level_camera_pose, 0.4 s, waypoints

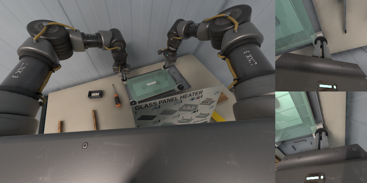R 235 548 559, 0 100 0, -33 0 94, 8. L -104 546 432, 0 100 0, -98 0 19, 7. Base. Camera 1450, 0 87 49, 100 0 0
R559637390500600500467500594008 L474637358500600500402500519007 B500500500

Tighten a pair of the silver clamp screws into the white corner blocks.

R559637390500600500550500586000 L474637358500600500450500587000
